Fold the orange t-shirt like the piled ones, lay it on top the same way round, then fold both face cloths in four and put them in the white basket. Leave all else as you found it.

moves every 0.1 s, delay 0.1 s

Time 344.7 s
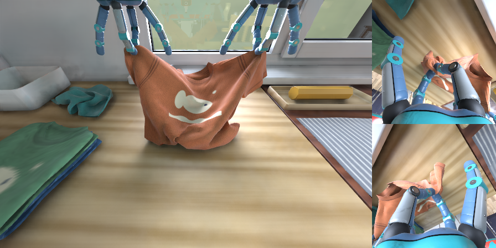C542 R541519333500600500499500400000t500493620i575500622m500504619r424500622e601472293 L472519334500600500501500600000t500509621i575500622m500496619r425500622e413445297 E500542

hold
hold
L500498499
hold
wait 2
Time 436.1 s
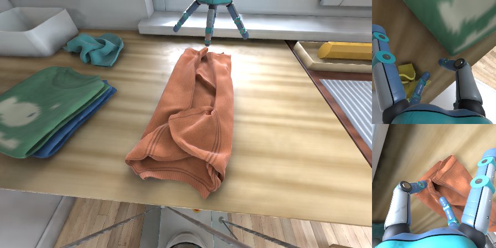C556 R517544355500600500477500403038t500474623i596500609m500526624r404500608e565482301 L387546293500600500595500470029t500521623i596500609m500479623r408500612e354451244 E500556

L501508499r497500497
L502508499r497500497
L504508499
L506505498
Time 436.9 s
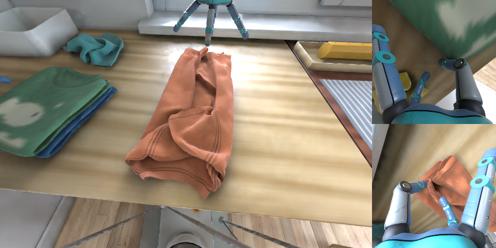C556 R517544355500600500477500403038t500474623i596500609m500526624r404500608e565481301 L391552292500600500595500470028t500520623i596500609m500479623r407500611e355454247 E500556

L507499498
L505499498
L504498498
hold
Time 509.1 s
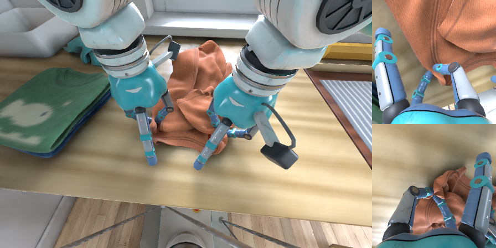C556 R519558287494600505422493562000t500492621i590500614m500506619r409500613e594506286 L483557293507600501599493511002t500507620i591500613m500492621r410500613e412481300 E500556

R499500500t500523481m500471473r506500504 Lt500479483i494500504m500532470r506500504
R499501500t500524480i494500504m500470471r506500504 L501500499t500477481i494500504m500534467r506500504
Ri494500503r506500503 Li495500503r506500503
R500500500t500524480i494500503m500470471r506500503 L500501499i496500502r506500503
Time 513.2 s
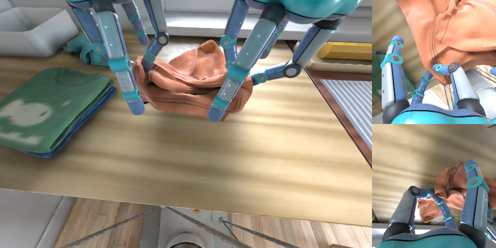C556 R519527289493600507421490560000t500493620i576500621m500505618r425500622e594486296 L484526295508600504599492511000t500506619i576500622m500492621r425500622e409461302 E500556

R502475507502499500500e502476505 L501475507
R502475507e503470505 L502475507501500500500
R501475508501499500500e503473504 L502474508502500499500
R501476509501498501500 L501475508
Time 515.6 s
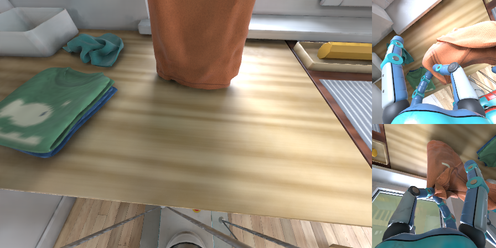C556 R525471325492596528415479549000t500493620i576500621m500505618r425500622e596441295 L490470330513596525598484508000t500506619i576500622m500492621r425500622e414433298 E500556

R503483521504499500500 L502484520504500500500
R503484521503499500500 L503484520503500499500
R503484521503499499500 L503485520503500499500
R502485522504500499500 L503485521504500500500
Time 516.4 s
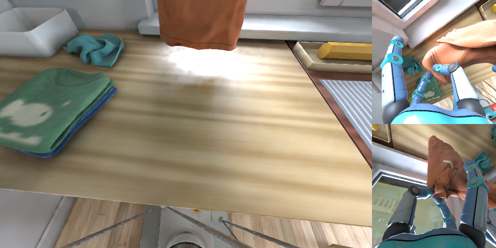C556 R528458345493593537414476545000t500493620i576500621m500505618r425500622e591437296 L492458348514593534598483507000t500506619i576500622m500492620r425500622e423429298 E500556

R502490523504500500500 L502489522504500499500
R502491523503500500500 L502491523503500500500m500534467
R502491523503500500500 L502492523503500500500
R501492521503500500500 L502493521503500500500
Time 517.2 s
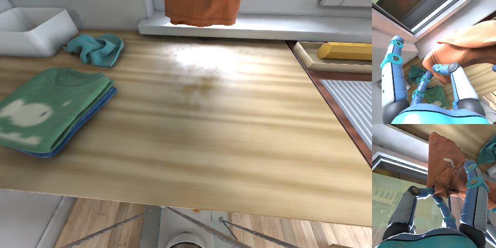C556 R529453364493590544413473542000t500493620i576500621m500505618r425500622e583435297 L494452367515590542598482505000t500506619i576500622m500492620r425500622e437429298 E500556

hold
L500498499
hold
hold
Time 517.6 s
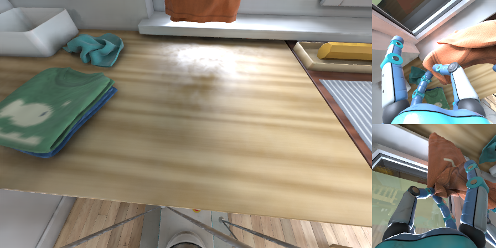C556 R529452365494589545413473542000t500493620i576500621m500505618r425500622e582434298 L494452369515589542598482505000t500506619i576500622m500492620r425500622e438429298 E500556

hold
hold
hold
hold
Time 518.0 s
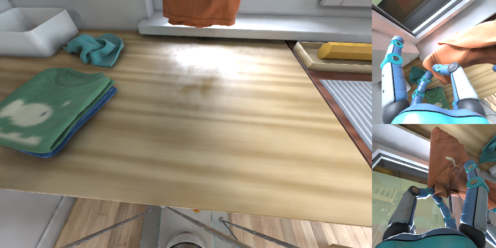C556 R529452365494589545413473542000t500493620i576500621m500505618r425500622e582434297 L494452369515589542598482505000t500506619i576500622m500492620r425500622e438429298 E500556

L500498499
hold
hold
hold
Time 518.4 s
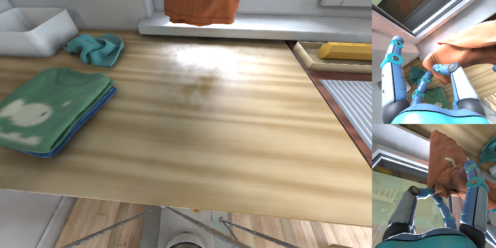C556 R529452365494589545413473542000t500493620i576500621m500505618r425500622e582435297 L494452369515589542598482505000t500506619i576500622m500492620r425500622e439429298 E500556

hold
hold
hold
hold
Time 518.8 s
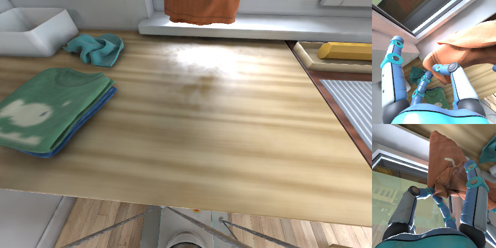C556 R529452365494589545413473542000t500493620i576500621m500505618r425500622e582435297 L494452369515589542598482505000t500506619i576500622m500492620r425500622e439429298 E500556

hold
hold
hold
hold
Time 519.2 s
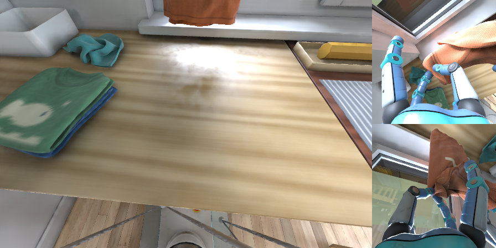C556 R529452365494589545413473542000t500493620i576500621m500505618r425500622e582435297 L494452369515589542598482505000t500506619i576500622m500492620r425500622e439429298 E500556

hold
hold
hold
hold
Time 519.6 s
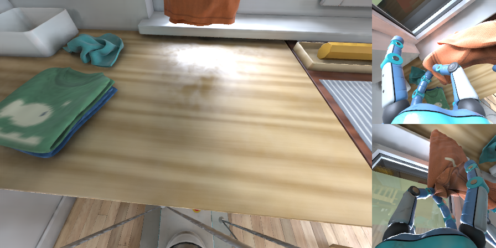C556 R529452365494589545413473542000t500493620i576500621m500505618r425500622e582435297 L494452369515589542598482505000t500506619i576500622m500492620r425500622e439429298 E500556

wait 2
E500497
E500480
E500451
E500417
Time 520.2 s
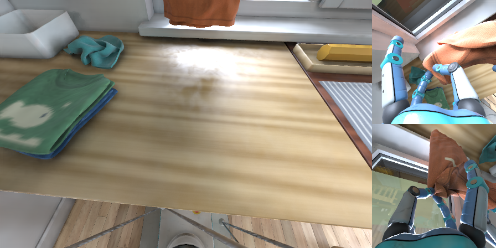C555 R529453365494589545413473542000t500493620i576500621m500505618r425500622e582435297 L494452368515589542598482505000t500506619i576500622m500492620r425500622e439430297 E500555

E500388
E500373
E500376
E500394
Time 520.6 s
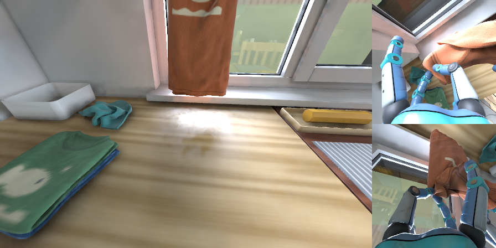C531 R530461361494589545413473542000t500493620i576500621m500505618r425500622e582443293 L494461364515589542598482505000t500506619i576500622m500492620r425500622e439438293 E500531

E500425
hold
hold
hold
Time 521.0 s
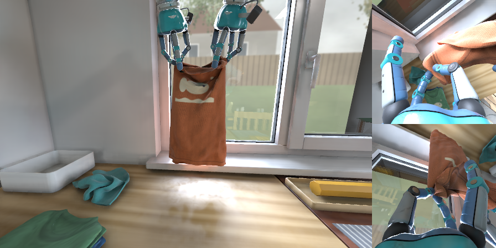C509 R530469360494589545413473542000t500493620i576500621m500505618r425500622e582452292 L494469364515589542598482505000t500506619i576500622m500492620r425500622e439446293 E500509

hold
hold
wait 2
R499501498 L499502498
R499505498499500500500 L499506498
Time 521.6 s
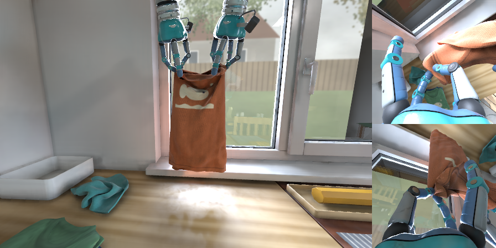C508 R530470361494589545413473542000t500493620i576500621m500505618r425500622e582452292 L494470364515589542598482505000t500506619i576500622m500492620r425500622e439447293 E500508

R498510498 L498510498499499500500
R497514498499499501500 L498513496
R498517496499499501500 L498516494499500500500
R498518494498500500500e507507500 L497518493498500499500
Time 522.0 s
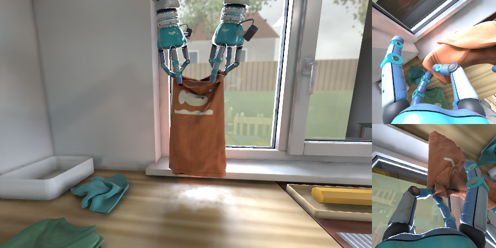C508 R529476360493590543413473542000t500493620i576500621m500505618r425500622e583455293 L494475363514590541598482506000t500506619i576500622m500492621r425500622e436449294 E500508

R497519494 L497518493
R497517493499499500500 L497518492498499500500
R499518492498499500500 L498518490
R500517491498500500500 L500518489498500500500
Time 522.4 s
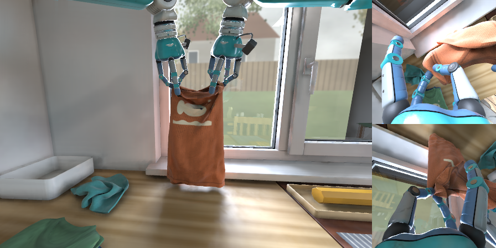C508 R528484358493591541413474542000t500493620i576500621m500505618r425500622e585458294 L492484360514591539598481507000t500506619i576500622m500492621r425500622e430452296 E500508

R499516488498500500500 L499516489498500500500
R499516486498500501500 L499516487498500500500
R499516485497500501500 L499516486498500500500
R499516485497500500500 L499515485498500500500
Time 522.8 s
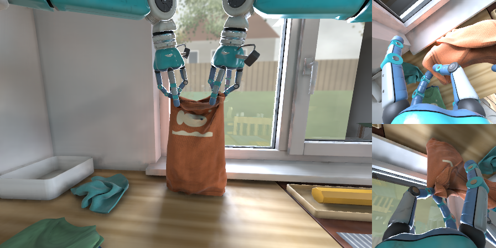C508 R527492353493592538413475543000t500493620i576500621m500505618r425500622e589462294 L492492355514592537598482507000t500506619i576500622m500492621r425500622e425456297 E500508

R499515485498500500500 L498515485497500500500
R500515485498500500500 L499515485497500500500
R499514485497500500500 L499514485497500501500
R499514484497500500500 L499514484497500501500
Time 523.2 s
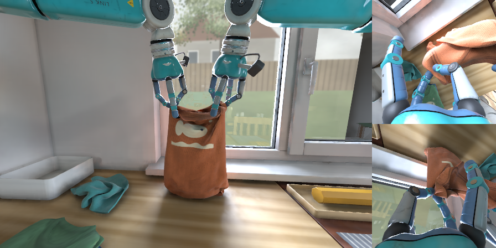C508 R527499347493593535413477544000t500493620i576500621m500505618r425500622e592466294 L491499349514593533598482508000t500506619i576500622m500492621r425500622e421458297 E500508

R499513484497500501500 L499513484498500500500
R499513484497501501500 L499514484498500500500
R499513483497501500500 L499513484497500500500
R500513483498500500500 L499513483497500500500
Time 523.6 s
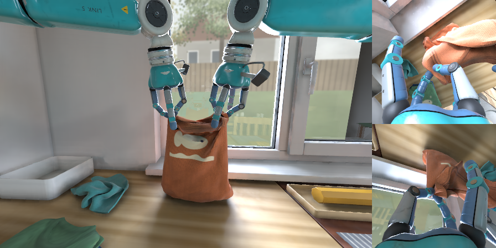C508 R526506340492595531414478546000t500493620i576500621m500505618r425500622e594470293 L491506343513595530598483509000t500506619i576500622m500492621r425500622e418461297 E500508

R500513483498500501500 L500513483497500500500
R499513483497500501500 L500513483497500500500
R499513483497500500500e504505499 L499513483497500500500
R499513483497500500500e503503499 L499513483498500500500
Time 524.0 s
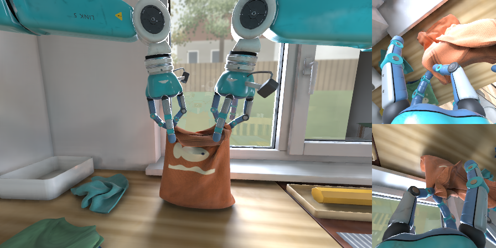C508 R526513333492596527414479546000t500493620i576500621m500505618r425500622e597473293 L491512336513596526598484510000t500506619i576500622m500492621r425500622e416464297 E500508

R500513483497501500500 L499513483498500500500
R500513483497501500500 L499513483497500501500
R499513484 L499513483497500501500
R499513484498500501500 L500513483497500500500
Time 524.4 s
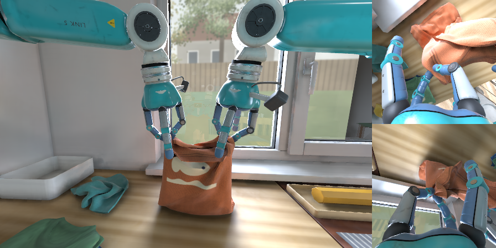C508 R525519326492597524414481548000t500493620i576500621m500505618r425500622e598475292 L490519329512597522598485510000t500506619i576500622m500492621r425500622e414466297 E500508

R500513483497500501500 L499513483498500500500
R500513483497500500500 L499513483498500500500
R499513483497501500500 L499513484497500500500
R498514483497501500500 L499513484497500500500
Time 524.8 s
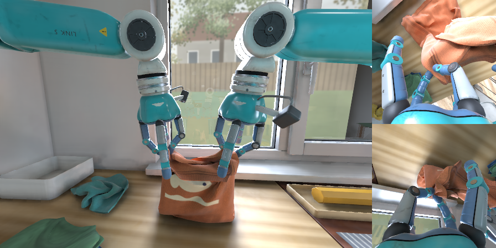C508 R525525320491598520415482549000t500493620i576500621m500505618r425500622e600479292 L490525322512597519598485511000t500506619i576500622m500492621r425500622e412469298 E500508

R499513483497500501500 L499513483498500500500
R499512484498500501500 L499513483498501500500
R500511485498500500500 L499512485498500500500
R499510487498500500500 L499510488498500501500
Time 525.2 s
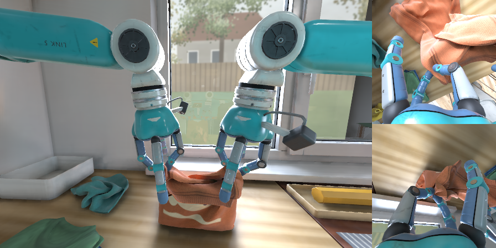C508 R524532313490598517415483550000t500493620i576500621m500505618r425500622e601483291 L489531315512598515598486511000t500506619i576500622m500492621r425500622e411473298 E500508

R499507490 L499507490498500501500
R500505492499500500500 L500504492
L500502495
hold
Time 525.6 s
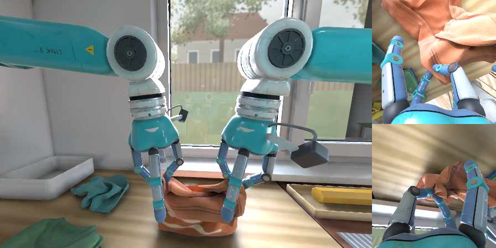C508 R524535309491598515415484551000t500493620i576500621m500505618r425500622e601486291 L489535312511598513598487511000t500506619i576500622m500492621r425500622e411475298 E500508

hold
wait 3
E500501
E500514
E500541
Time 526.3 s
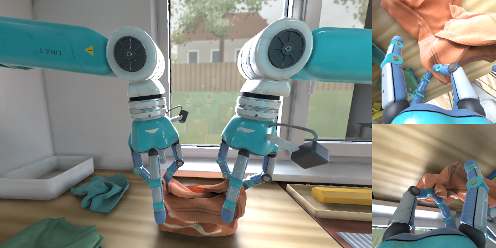C508 R524535309491598514415484551000t500493620i576500621m500505618r425500622e601486291 L489535312512598513598487511000t500506619i576500622m500492621r425500622e411475298 E500508

E500575
E500604
E500618
E500616
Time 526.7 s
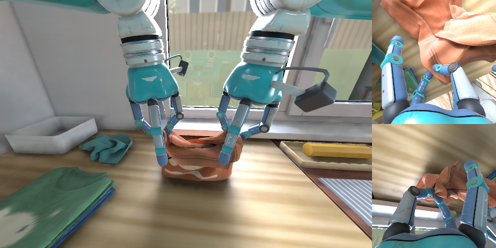C526 R524528309491598514415484551000t500493620i576500621m500505618r425500622e601479291 L489528312512598513598487512000t500506619i576500622m500492621r425500622e411468298 E500527

E500595
E500561
hold
hold
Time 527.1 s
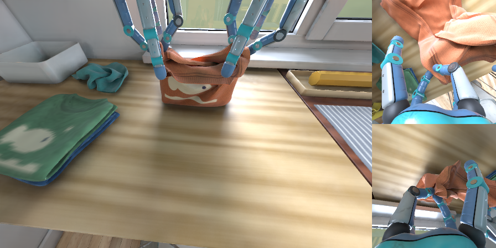C549 R524520312490598514415484550000t500493620i576500621m500505618r425500622e601471294 L489520315511598513598487512000t500506619i576500622m500492621r425500622e411460301 E500549

hold
hold
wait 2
R499501497 L500501497
R499504494499501500500 L500504494499500500500
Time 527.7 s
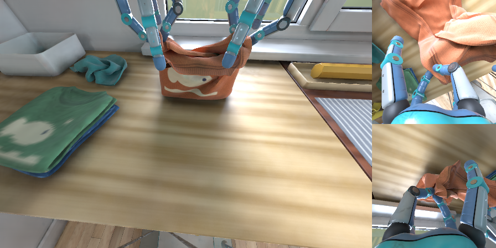C550 R524520312490598515415484550000t500493620i576500621m500505618r425500622e601470295 L489519315511598513598487512000t500506619i576500622m500492621r425500622e411459301 E500550

R499508491 L499507491
R499510489499501500500 L499510490499500500500
R499512486498500500500 L499512487498500500500e499505500
R499514485498500500500 L499514485
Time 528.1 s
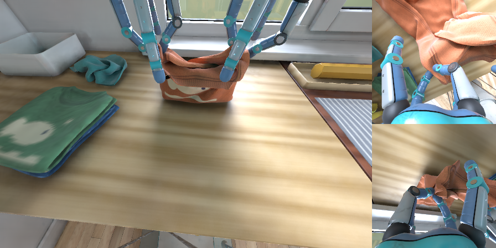C550 R524524309491599513416485552000t500493620i576500621m500505618r425500622e601473295 L488523311511599511598487512000t500506619i576500622m500492621r425500622e411461301 E500550

R499515484498501500500 L499514485498500501500
R498515484498501500500 L499515484497500501500
R498515484498501500500 L499515484
R499515484498501499500 L498514484498500500500
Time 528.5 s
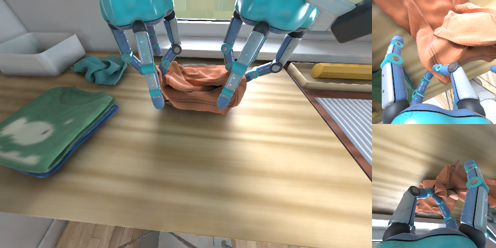C550 R523531302491599510416487553000t500493620i576500621m500505618r425500622e600477294 L488530305510599508599489512000t500506619i576500622m500492621r425500622e411465301 E500550

R499514484498501499500 L498514484498500500500
R499514484498501500500 L499514484498500501500
R499514484498501500500 L499514484498500501500
R499514484498501500500 L499514484498500501500
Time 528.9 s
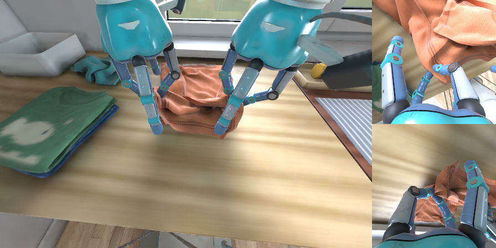C550 R522538296492599507417489555000t500493620i576500621m500505618r425500622e599482293 L487537298510599505599490513000t500506619i576500622m500492621r425500622e411469301 E500550

R498514483498501500500 L498514484498501500500
R498513483498501500500 L498513483498501500500
R499513483498501499500 L498513483499501501500
R499513484498501499500 L498513483499500501500
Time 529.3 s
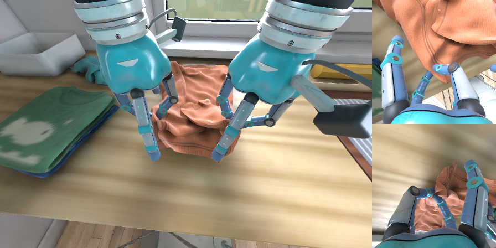C550 R522545289492600504418491556000t500493620i576500621m500505618r425500622e598488292 L486544291509600502599491512000t500506619i576500622m500492621r425500622e412474301 E500550

R499514483498501500500 L498513483498500501500
R499513483498501500500 L498513483498501501500
R499513482 L499513483
R499513483499501500500 L498513483499500500500
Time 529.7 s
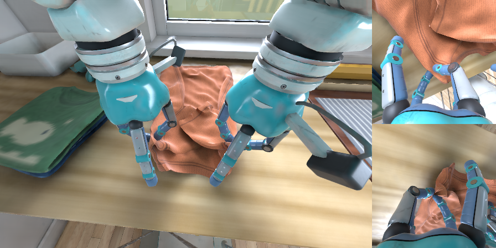C550 R521551282493600501419493558000t500493620i576500621m500505618r425500622e597493291 L486550285508600500599492511000t500506619i576500622m500492621r425500622e413479300 E500550

R499511485 L498511484
R499509486 L498509486
R499506489 L499507489
R499504492 L499504492e503502500
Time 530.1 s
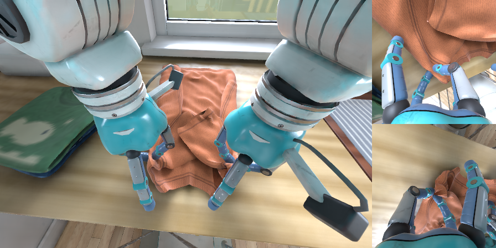C550 R521556275493600501419494558000t500493620i576500621m500505618r425500622e595499289 L485555278508600499599492512000t500506619i576500622m500492621r425500622e413484299 E500550

R500502495 L499502495
hold
hold
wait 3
R500499501
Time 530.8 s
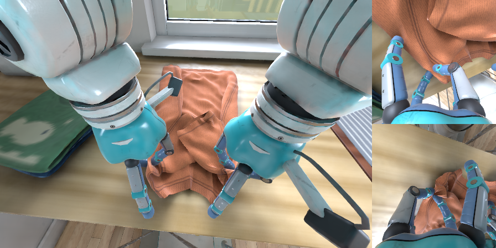C550 R521557274493600501419494558000t500493620i576500621m500505618r425500622e595500289 L484556277508600499599492512000t500506619i576500622m500492621r425500622e414485299 E500550

hold
hold
hold
R502499499t500522483i502500500m500472475r498500499 L499499499t500480484i501500499m500532471r498500499
R503499498t500510493i510500495m500485490r490500495 L497499499t500491494i510500495m500518487r490500495
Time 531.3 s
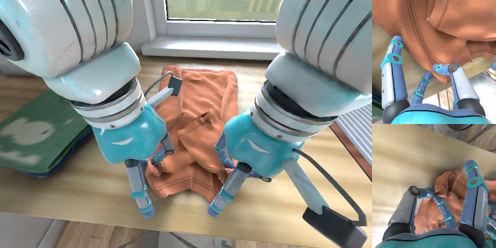C550 R521557274493600501419494558000t500493620i576500621m500505618r425500622e595500289 L484556277508600499599492512000t500506619i576500622m500492621r425500622e414485299 E500550

R504499497t500490501i512500493m500510502r488500493 L496499499t500511502i515500491m500493500r488500494
R504499496t500484503i513500491m500518505r483500488 L496499498t500518504i515500490m500484503r486500491
Rt500483503i512500491m500521505 Lt500520504i512500491m500482503r491500493
Rt500490502i509500493m500514503r491500493 Lt500511502m500487502
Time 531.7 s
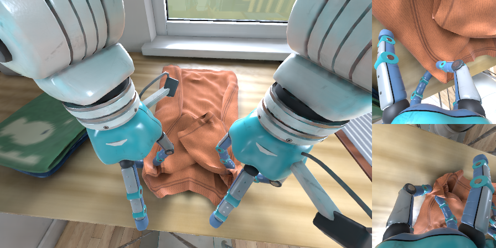C550 R522558273493600501419494558020t500481622i589500614m500515621r410500614e597500288 L483557277508600499599492512021t500518622i590500613m500484622r411500615e413485299 E500550

Rt500497500m500505501 Lt500503501m500495501r495500496
Lt500499500r496500497
Rt500501500 Li501500499r496500497
Lm500501500r497500497
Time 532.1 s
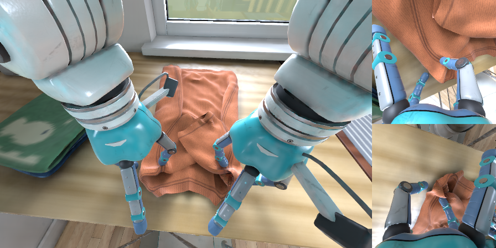C550 R522558273493600501419494558035t500476623i595500609m500524623r404500608e597500288 L483557277508600499599492512036t500524623i596500609m500476623r408500612e412485299 E500550

Lr497500497
Lr497500497
Lr498500498
Ri501500500 Lr496500496
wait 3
R502493499e501493503 L497492500
R504486499 L495486500
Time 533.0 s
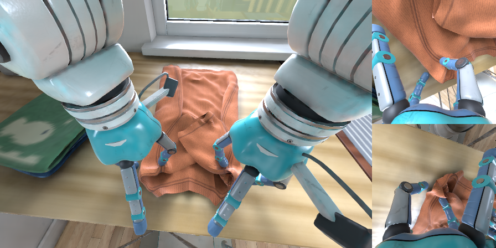C550 R522557273493600501419494558034t500476623i596500608m500524623r404500608e597500288 L483556276508600499599492512035t500524623i596500608m500476623r408500612e412485299 E500550

R506479499 L493479501
R509475499500499500500 L492475502500501501500
R511470503500496500500 L491470507500502501500
R513466509501492499500 L490466512500503500500
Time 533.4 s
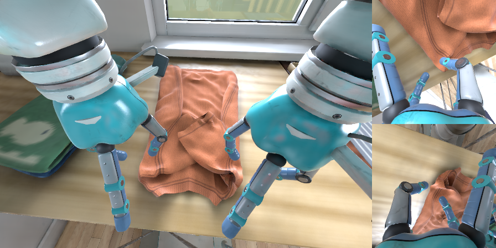C550 R525548273493600501418493557034t500476623i596500608m500524623r404500608e599494290 L480547277507600499599493510035t500524623i596500608m500476623r408500612e409479299 E500550

R514466516501490499500 L490467519501504500500
R515470521501490500500 L491471523501504501500
R515477524501490500500 L492477526501504501500
R515483524502490499500 L491483527501504500500
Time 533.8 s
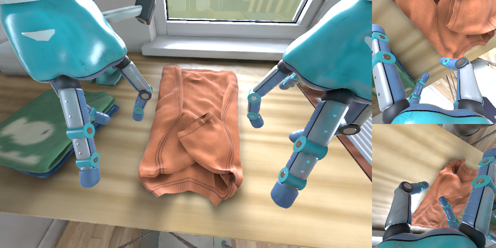C550 R532535281493600501411493545034t500476623i596500608m500524623r404500608e606481290 L475534286507600500600493505035t500524623i596500608m500476623r408500612e403467298 E500550

R514486526503490499500 L491487529502504500500
R514488528503491499500 L491489530503504500500
R515489530503491499500 L491490532503504500500
R514490532503490499500 L491491535503504500500
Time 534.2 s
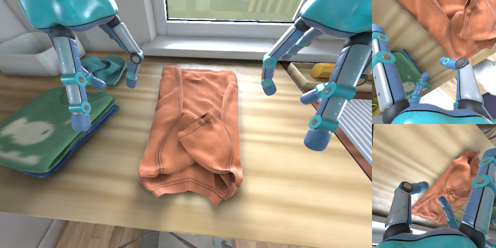C550 R538529293494600504405493531034t500476623i596500608m500524623r404500608e613473288 L472529299507600502600493498035t500524623i596500608m500476623r408500612e398462296 E500550

R514492535503490500500 L491492537503503500500e497492498
R515493537503491500500 L492493538503503500500
R514495534503492499500 L493495536503503500500
R511496531503493499500 L493496532503503500500
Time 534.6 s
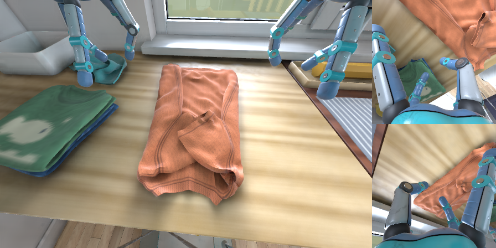C550 R545525308494600507402493517034t500476623i596500608m500524623r404500608e617469285 L468525316507600506600493493035t500524623i596500608m500476623r408500612e395458295 E500550

R508498524503494500500 L494498525502503500500
R506498517502496500500 L497499518
R504499509 L499499509
hold
